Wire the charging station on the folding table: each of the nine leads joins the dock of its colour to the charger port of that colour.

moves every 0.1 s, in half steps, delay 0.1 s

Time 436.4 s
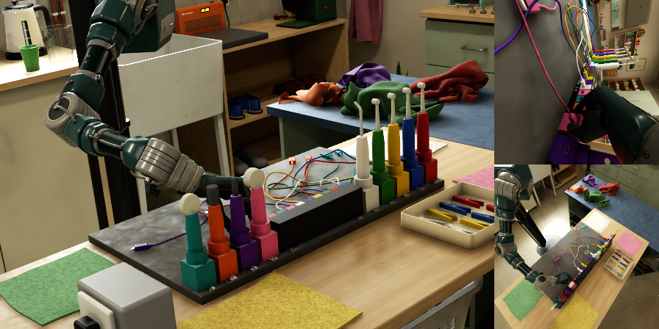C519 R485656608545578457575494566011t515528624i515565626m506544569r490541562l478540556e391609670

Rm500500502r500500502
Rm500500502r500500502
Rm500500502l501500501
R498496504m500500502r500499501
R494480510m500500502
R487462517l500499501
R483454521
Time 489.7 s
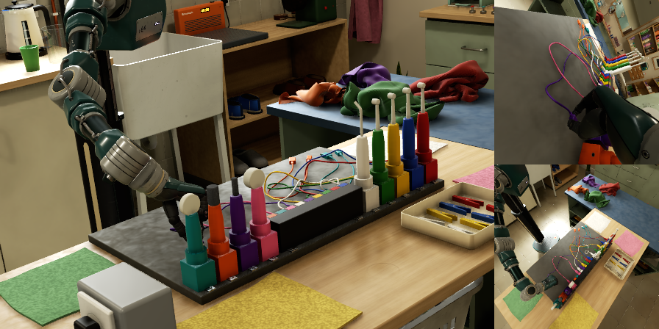C519 R459657609525594478570498571001t517535624i516556626m507545562r490542556l478542551e396594670

R520492509473508477500
R520496507473506477500
R518496507475506479500e461518518
R514498507479504485500e471514515
R510496504484504489500
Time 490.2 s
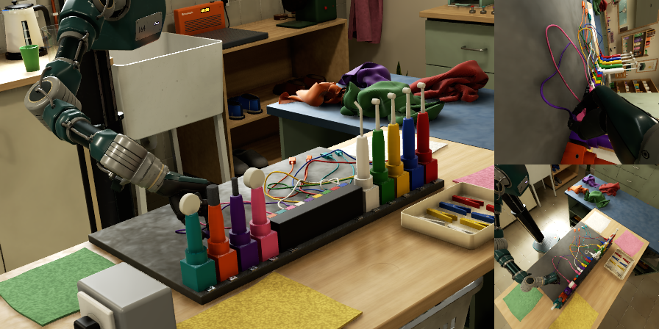C519 R464656609539581456574500567001t517535624i516556626m507545562r490542556l478542551e381600675

R504496504490502494500
R502498504t501522492
hold
hold
hold
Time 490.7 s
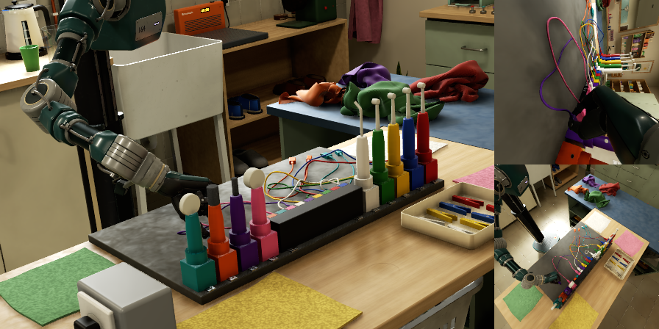C519 R465655609541577451575502566001t516534624i516556626m507545562r490542556l478542551e378602676

R511498486502496500500
R523498471504492502500t502523490i504477489
R532498465506492504500
R527498475
R515498489
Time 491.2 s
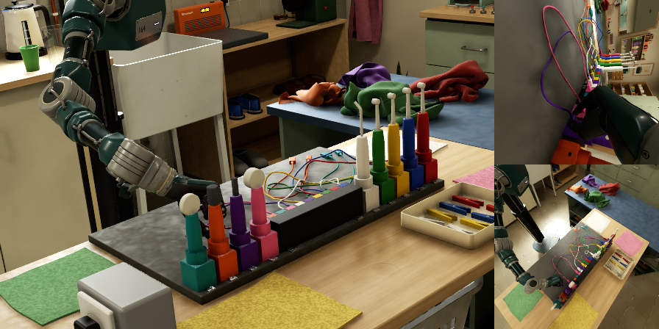C519 R470656604542579456572501570001t516535624i516556625m507545562r490542556l478542551e389601674

hold
hold
R498496504
hold
R502498502
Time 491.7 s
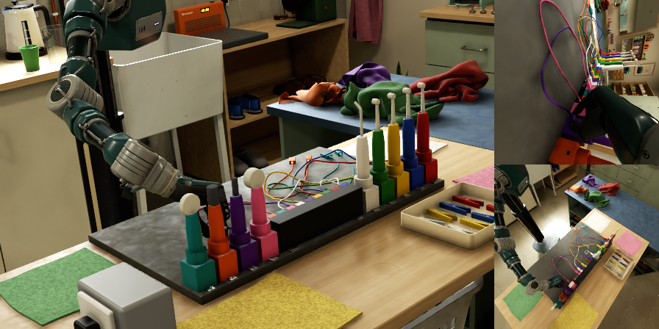C519 R471656602542579456572501569001t516535624i516556625m507545562r490542556l478542551e394600673

R504498498
R506498496
R504498496
R502496498
R498496498
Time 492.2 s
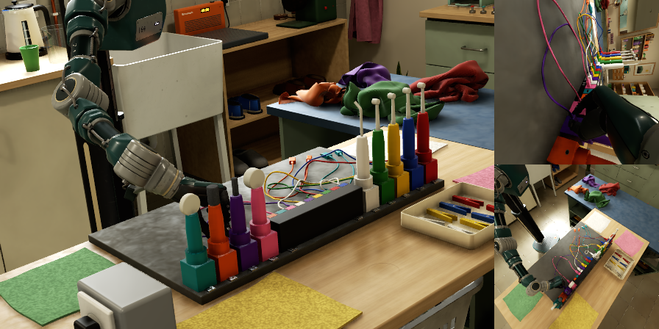C519 R473656601542579456572501569001t516535624i516556625m507545562r490542556l478542551e397599672

R500496500
R502496502
R504498502
R500498500
R500498500
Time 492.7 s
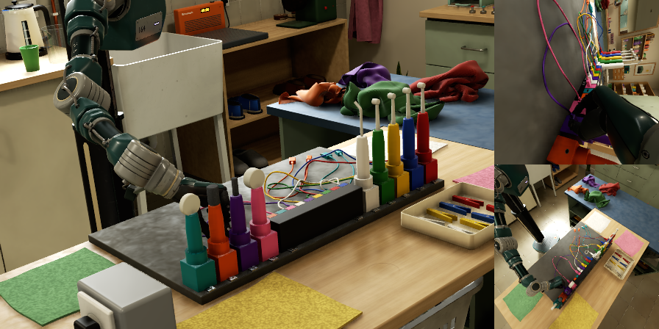C519 R473656601542579456572501570001t516535624i517556625m507545562r490542556l478542551e398598672

R502496500
R504496500
R506496498
R506496498
hold
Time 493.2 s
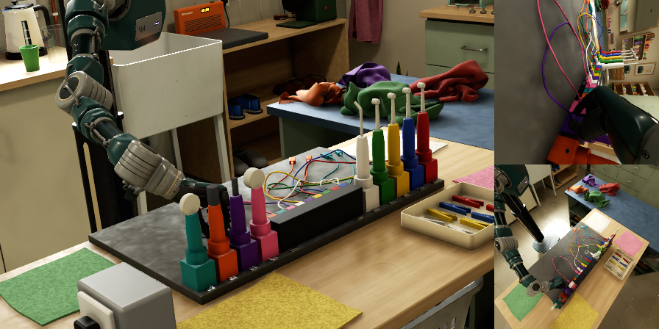C519 R473656600541580456572501570001t517535624i517556625m507545562r490542556l478542551e399598672

hold
Rt502527489i505473487
R504494500t502532485i506468482
R504492498i506467482
R504492496t502533485
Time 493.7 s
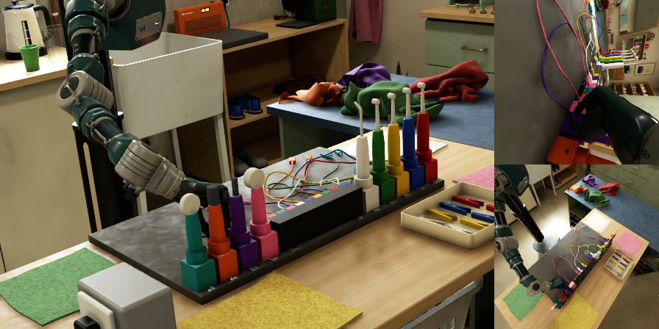C519 R473656601541580456572501570001t517535624i516556625m507545562r490542556l478542551e400598672

R506494496
R508496496
R510496496
R510496496
hold
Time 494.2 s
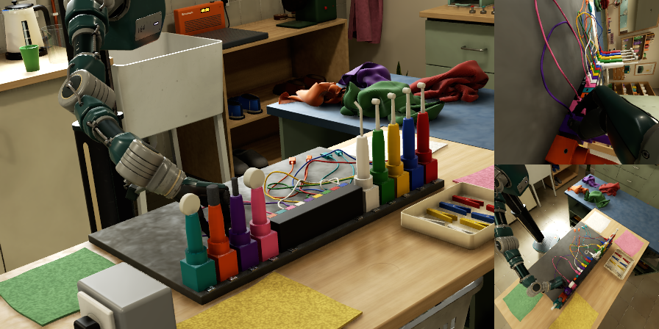C519 R474656600541580456572501570000t519536624i517557626m507545562r490542556l478542551e401597672

Rt499531485i506466481
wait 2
R504496494t499532484i507465479
R502496494
R500496492t498532484
hold
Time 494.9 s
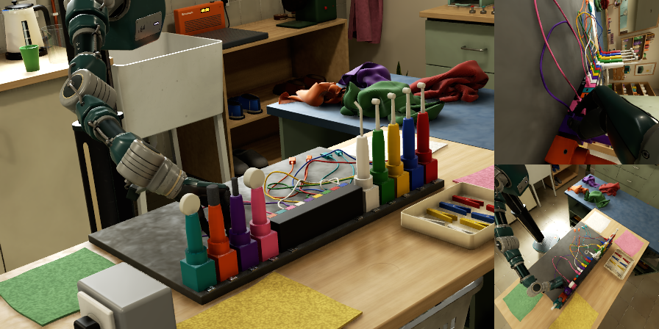C519 R474656600542580456572501570000t519536624i516557626m507545562r490542556l478542551e402597672

R502496490
R504496490
R504498492
R506496494
R506496494
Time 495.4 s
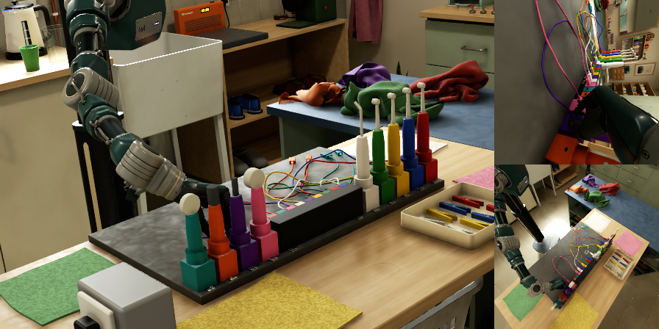C519 R474656599542580456572501570000t518536624i516557626m507545562r490542556l478542551e404596671

hold
hold
R506496492t498532484i507464479
R506496490
Rt502533484i507465480
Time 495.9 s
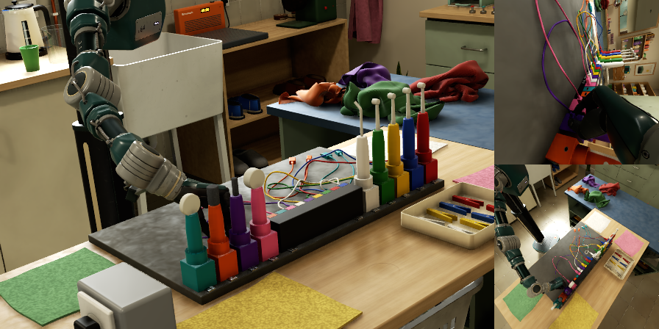C519 R474656599542580457572501570000t518536624i517557626m507545562r490542556l478542551e405596671

R506496490
hold
hold
hold
R502498496
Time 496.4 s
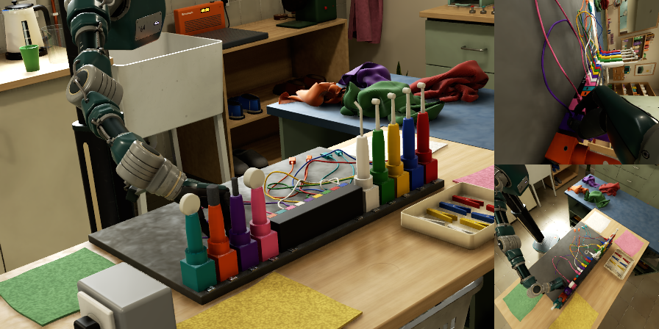C519 R474656599542580457571501570000t519537624i516557626m507545562r490542556l478542551e406595671

R498498502t500525489i505472487
R498498502t500509497i502490497
Rt500499500i501500500
Ri500501500
Rt500498500i499501499
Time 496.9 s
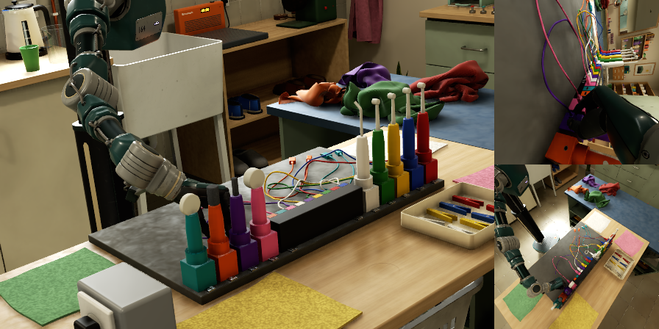C519 R474656599542579456572501570002t520535624i517560627m507545562r490542556l478542551e403596671

Rt500498500i499501499
Rt499494500i499505499m500500502r500499501l500499501
Rt497495500r500497503l500500503
Rm500499507r500498506l501498505
R498496506t497499500i499500500m500497506l500499503
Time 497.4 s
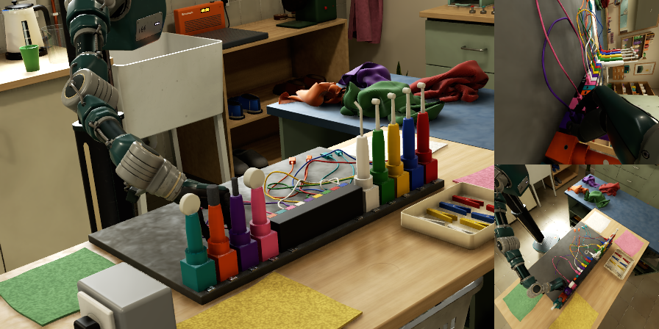C519 R474656598542579456572501569010t518530624i515565625m507545564r490540558l478541553e403597671

Ri500499500m500499507r500500503l501498504
Rm499500505r500500502
Rr500500502l501499503
Rm500500502r500500502
Rr500500502
Rm500500501r500500502l500500501
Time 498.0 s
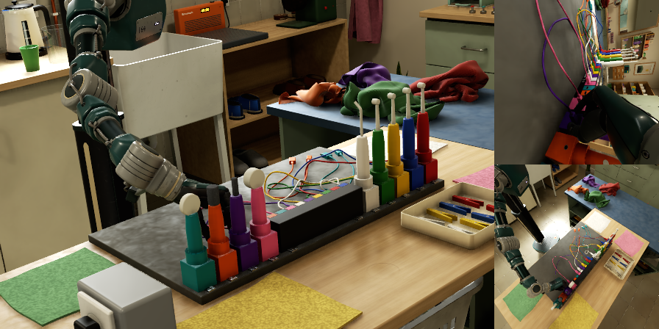C519 R474656598542579456572501569010t516529624i515565625m507543573r490540565l479539559e403597671

hold
hold
R498496508
hold
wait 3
R491480512
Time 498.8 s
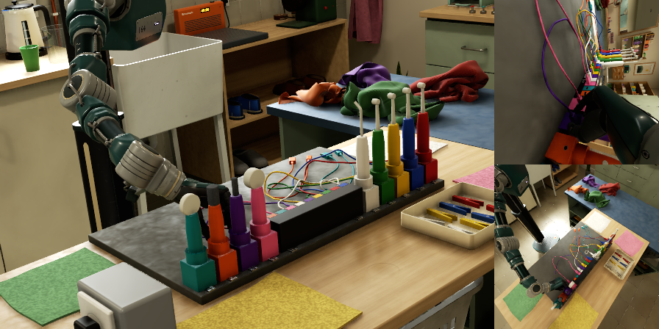C519 R474656599542579456572501569010t516529624i515565625m506543574r490540566l479539560e402597672

R483462521
R472448539
R467448557e398496504
R463454574
R462462588
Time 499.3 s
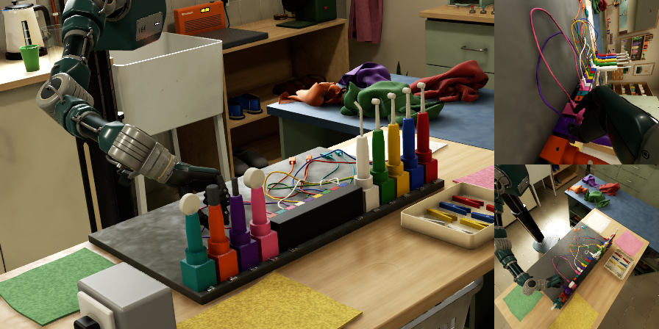C519 R469648605541579455572501569010t516529624i515565625m506543574r490540566l479539560e385598672

R462468594
R464470595
R466474585
R471478573
R475482557
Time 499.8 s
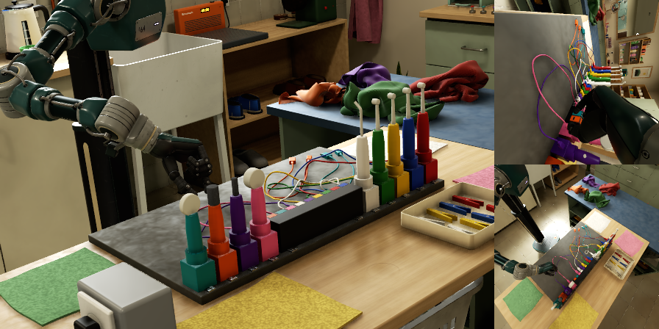C519 R461639627542579455572501569010t515529624i515565625m506543574r490540566l479539560e359590676

R482486543
R491492524
hold
R500498502
hold
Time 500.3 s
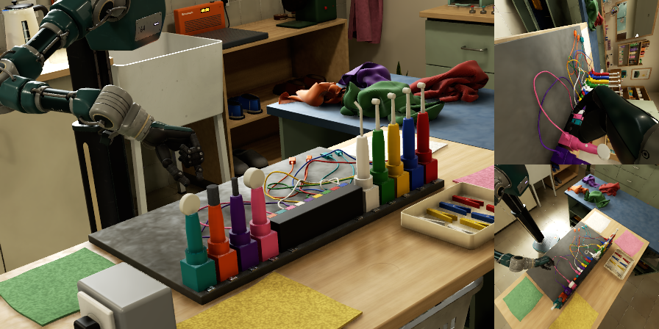C519 R457637635542579456572501570010t515529624i515565625m506543574r490540566l479539560e352589680

hold
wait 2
R500500502
R500502502
hold
hold
